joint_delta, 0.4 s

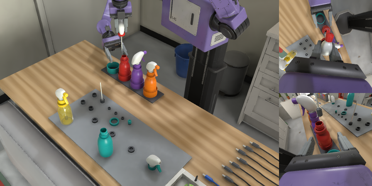R joints 58 80 93 119 143 41 -109, 413 -149 111, 15 92 -37, 99 -16 0, 76. L joints 151 -10 46 83 14 -82 134, 425 -90 307, -6 -8 -99, -88 48 1, 29. Torso joints 809. Base. Camera 1028 889 945, -44 -60 -67, -81 58 0

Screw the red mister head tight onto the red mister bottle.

R468488488487521483450500 L505477530497472479552490 B500500500
